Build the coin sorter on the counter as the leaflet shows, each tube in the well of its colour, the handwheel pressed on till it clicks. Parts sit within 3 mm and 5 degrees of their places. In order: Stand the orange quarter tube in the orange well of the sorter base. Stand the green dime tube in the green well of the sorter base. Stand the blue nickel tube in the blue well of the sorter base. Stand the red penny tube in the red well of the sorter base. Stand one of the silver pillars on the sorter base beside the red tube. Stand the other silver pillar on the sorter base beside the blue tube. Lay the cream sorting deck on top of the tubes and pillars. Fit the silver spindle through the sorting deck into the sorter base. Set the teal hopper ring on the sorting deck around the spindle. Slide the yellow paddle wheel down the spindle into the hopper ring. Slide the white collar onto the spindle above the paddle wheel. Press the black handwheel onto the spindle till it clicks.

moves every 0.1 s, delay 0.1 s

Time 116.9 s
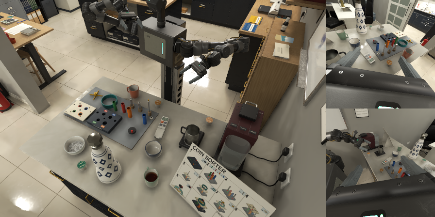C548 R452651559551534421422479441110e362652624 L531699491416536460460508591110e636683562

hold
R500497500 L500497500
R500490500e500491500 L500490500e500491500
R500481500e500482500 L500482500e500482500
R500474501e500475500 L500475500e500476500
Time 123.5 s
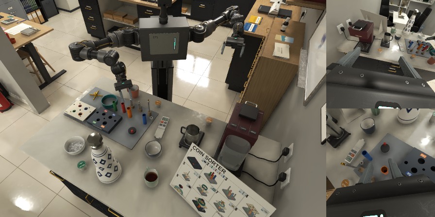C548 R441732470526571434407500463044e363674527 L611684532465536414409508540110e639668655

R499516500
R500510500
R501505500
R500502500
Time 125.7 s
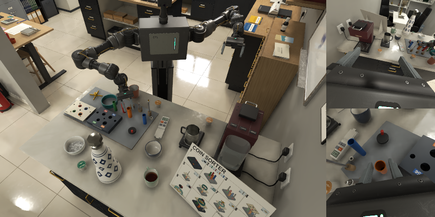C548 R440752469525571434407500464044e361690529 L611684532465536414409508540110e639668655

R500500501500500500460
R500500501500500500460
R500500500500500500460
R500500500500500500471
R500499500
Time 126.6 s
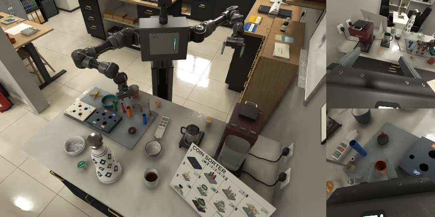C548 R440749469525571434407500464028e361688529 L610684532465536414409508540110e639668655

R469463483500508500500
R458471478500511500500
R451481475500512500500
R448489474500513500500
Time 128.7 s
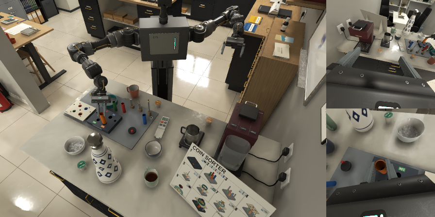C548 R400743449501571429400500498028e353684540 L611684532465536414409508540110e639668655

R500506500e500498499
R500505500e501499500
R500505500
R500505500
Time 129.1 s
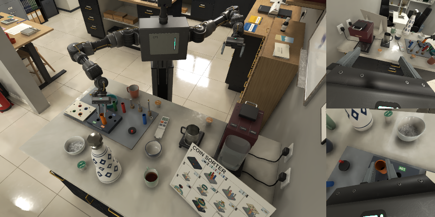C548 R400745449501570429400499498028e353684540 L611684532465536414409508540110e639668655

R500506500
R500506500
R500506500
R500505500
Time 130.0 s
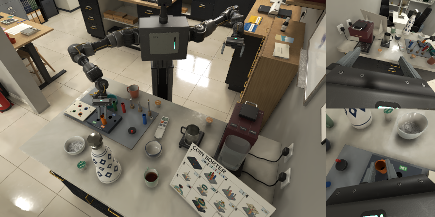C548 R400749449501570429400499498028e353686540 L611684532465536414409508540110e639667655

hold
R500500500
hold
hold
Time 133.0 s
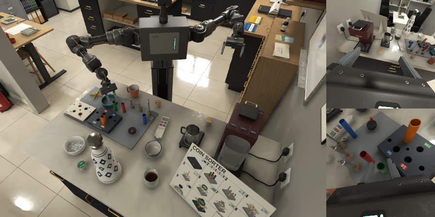C548 R413751484536571440414501449037e342685566 L611684532465536414409508540110e639667655

hold
hold
R500500500499500500463
hold
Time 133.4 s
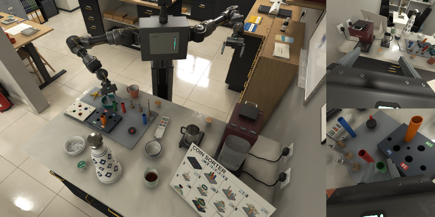C548 R413752484536571440414500449037e342685566 L611684532465536414409508540110e639667655

hold
hold
R500498500
R500491500501500500500
R499482498501501500500
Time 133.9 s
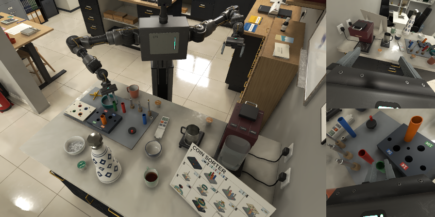C548 R413752484536570439414500449022e342685567 L611684532465536414409508540110e639668655

R492469491501505500500
R484459482500509500500
R473461470500515500500
R466471461500520500500
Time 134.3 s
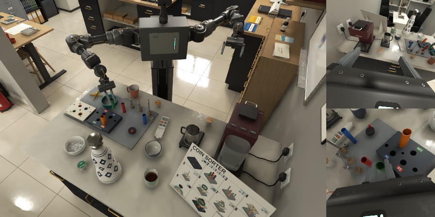C548 R410741481533571438411501454022e342683567 L611684532465536414409508540110e639667655

R462485457500522500500e506494476
R462495457500522501500
R466504462500520501500
R473511470500517501500
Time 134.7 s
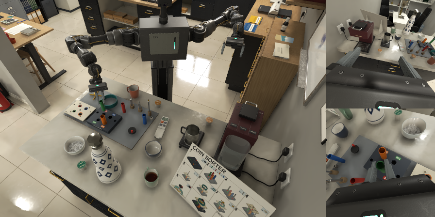C548 R396734465515571431402501480022e344680559 L611684532465536414409508540110e639668655

R481516480500512501500
R488518488499507500500
R494515495499503500500
R497511499
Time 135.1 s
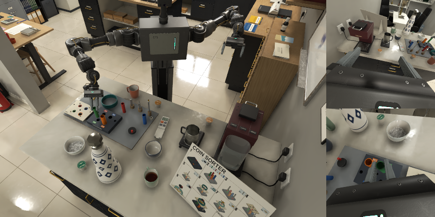C548 R388739456502571430400501497022e346682553 L611684532465536414409508540110e639668655

R499505500
hold
R501500500
hold
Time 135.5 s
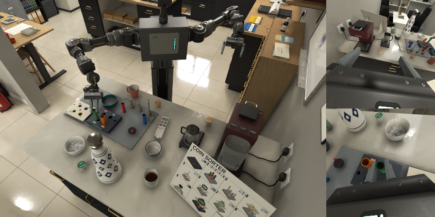C548 R387742456502571429400501498022e346683553 L610684532465536414409508540110e639668655

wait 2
R500500500
R500502500
R500505500
R500506501
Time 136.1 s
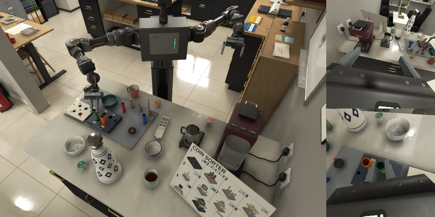C548 R387742456502571429400501498022e346683553 L611684532465536414409508540110e639668655

R500506501
R500506500
R500506500
R500505500
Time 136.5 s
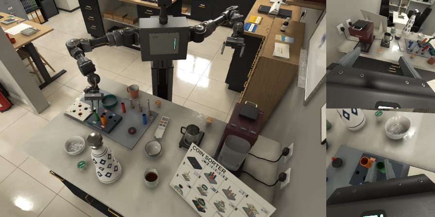C548 R387744456502571429400501498022e346684553 L611684532465536414409508540110e639668655

R500505500
R500505500
R501506501
R500506501
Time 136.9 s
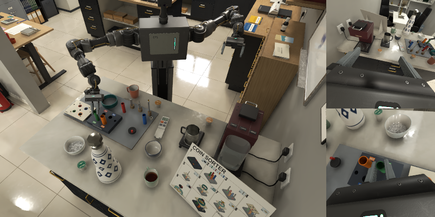C548 R387746456502571429400501498022e347684553 L611684532465536414409508540110e639668655

R500506500
R500505500
R500504500
hold
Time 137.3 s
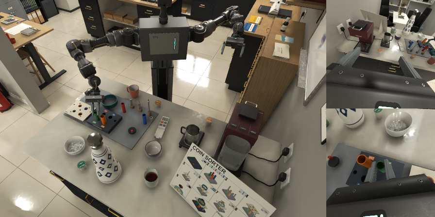C548 R387749456502571429400501498022e347685552 L611684532465536414409508540110e639668655

hold
R500500500500500500515
hold
hold
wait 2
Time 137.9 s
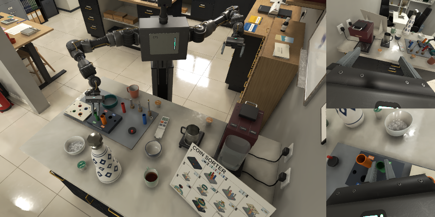C548 R387749456502571429400500498022e347685552 L611684532465536414409508540110e639668655

hold
hold
hold
R500492500500500500504
R500483500
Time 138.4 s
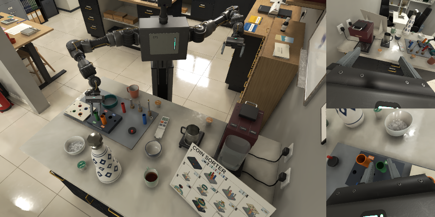C548 R387749456502571429400500498041e347685552 L611684532465536414409508540110e639668655

R503475500500499500500
R509473500500498500500
R526475499499494500500
R543480499499490500500e507491482
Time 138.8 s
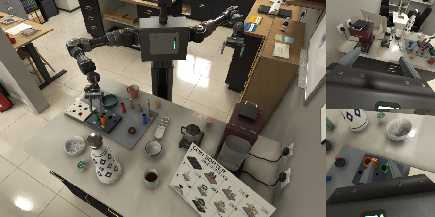C548 R389740456503570429400501496041e347683552 L610684532465536414409508540110e639668655

R556486498498486500500
R560490498498485500500
R563494499498484500500
R563497500499484500500
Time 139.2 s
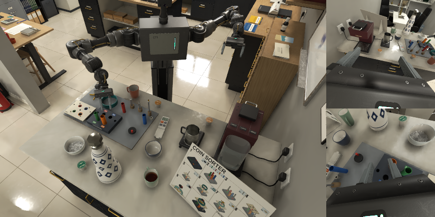C548 R411734455516568429403500478041e350681544 L611684532465536414409508540110e639668655

R562500500499485499500
R562501499498485499500e520501469
R562503499498484499500
R561504500498484499500
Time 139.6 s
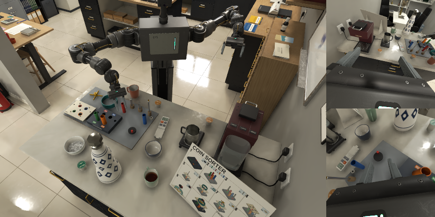C548 R436734455531567433409500458041e358681532 L611684532465536414409508540110e639668655

R560508501499485499500
R559510500498486498500
R550514500499487499500e524513477
R538517500499490499500e518513484
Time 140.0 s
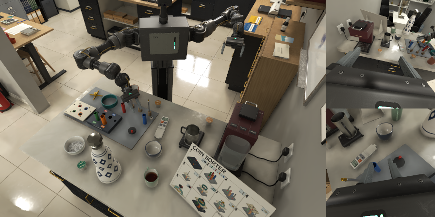C548 R460738455545565439420500440041e369685520 L611684532465536414409508540110e639668655

R522516501499494499500e511509491
R509513501e504508497
R501507501e501505500
Re500504501
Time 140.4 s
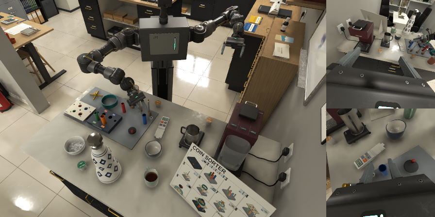C548 R468744455550564442425500434041e374689516 L611684532465536414409508540110e639668655

hold
hold
hold
R500506500
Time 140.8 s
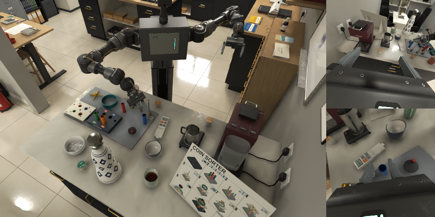C548 R468744455550564442425500434041e374690516 L611684532465536414409508540110e639668655

R499511499
R499517499
R500519499
R500517500
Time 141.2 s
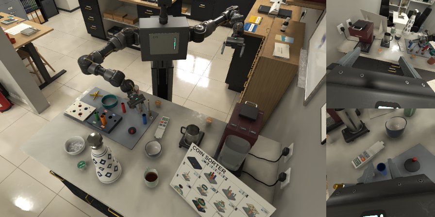C548 R468748454550564442424500434041e374692516 L611684532465536414409508540110e639668655

R500510500
R500504500
hold
hold
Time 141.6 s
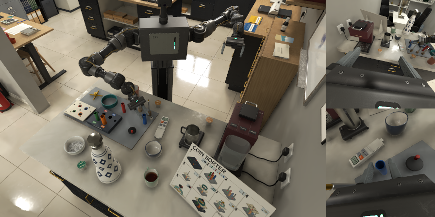C548 R468752455550564442425500434041e374696516 L611684532465536414409508540110e639668655

hold
R499500500500500500460
hold
hold
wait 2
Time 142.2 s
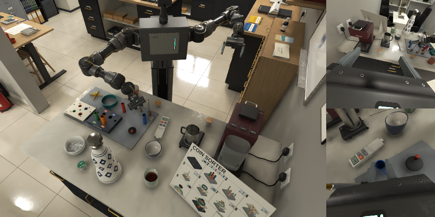C548 R468752455550564442425500434025e374696517 L611684532465536414409508540110e639668655

hold
R500497500
R500491500
R493485501500502500500
R480482502500505500500
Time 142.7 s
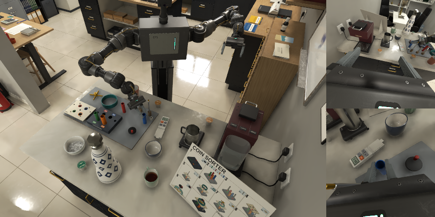C548 R468750455550564442424500435025e374695516 L611684532465536414409508540110e639668655

R465481504500509500500
R452481505500512500500e471483524
R444482506500513500500e470483530
R441484506500514500500e470484533
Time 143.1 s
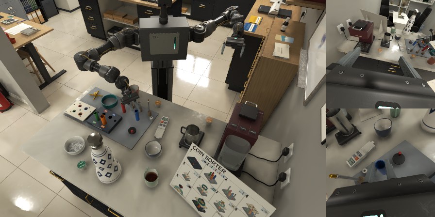C548 R453743456542564436417500445025e367690523 L611684532465536414409508540110e639668655

R441487507500515500500
R441489507500515500500
R441491506500515500500
R441494506501514501500
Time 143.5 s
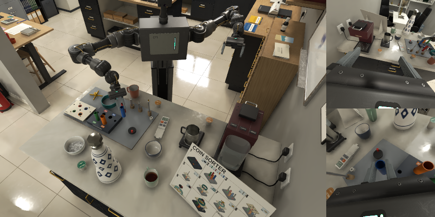C548 R429738459529564429407500463025e355685537 L611684532465536414409508540110e639668655

R447500506501513501500
R456507505500511500500
R470512503500508500500
R485513502
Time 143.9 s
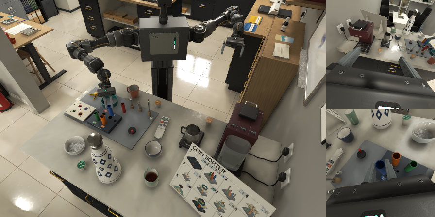C548 R410738461516564425402500479025e348684549 L610684532465536414409508540110e639668655

R495510500
hold
R500501500
hold
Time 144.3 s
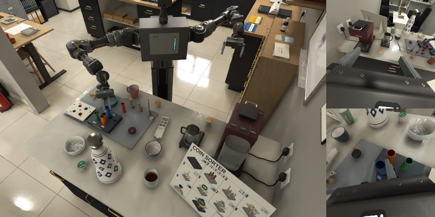C548 R407742461515564425402500480025e347685552 L611684532465536414409508540110e639668655

hold
hold
R500502500
R500505500
R500506501499500500500
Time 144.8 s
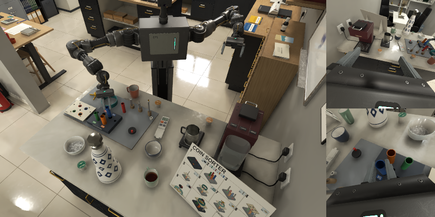C548 R407742461515564425402500480025e347685552 L611684532465536414409508540110e639668655

R501506501
R500506501
R500506500
R500506500
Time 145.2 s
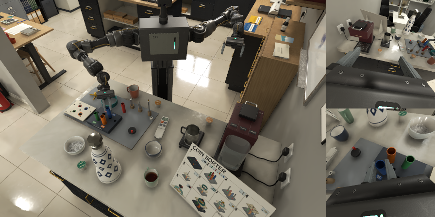C548 R407744462515564424402500480025e347687552 L611684532465536414409508540110e639668655

R500505500
R500505500
R500505500
R500506500
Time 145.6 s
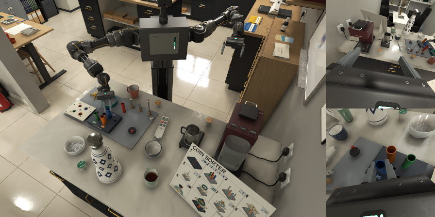C548 R407747462515564424402500480025e347687552 L611684532465536414409508540110e639668655

R500505500
R500505500
R500504500
hold
